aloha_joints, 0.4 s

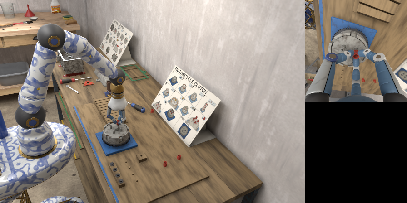R joints 6 16 -1 121 0 43 15, 436 -43 127, 1 -1 -100, 93 -37 1, 11, tips 0 -14 146, 12 7 146, -11 7 146. Torso joints 535. Base. Camera -36 -923 919, 51 66 -56, 82 -57 7
[0.102, 0.279, -0.010, 2.104, -0.006, 0.751, 0.269, 0.08, 0.000, -0.014, 0.146, 0.012, 0.007, 0.146, -0.011, 0.007, 0.146, 0.535, 0.000, 0.000, 0.000]

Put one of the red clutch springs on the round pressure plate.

[0.101, 0.295, -0.010, 2.111, -0.005, 0.728, 0.269, 0.00, 0.000, 0.003, 0.137, -0.005, -0.006, 0.135, 0.006, -0.006, 0.134, 0.535, 0.000, 0.000, 0.000]
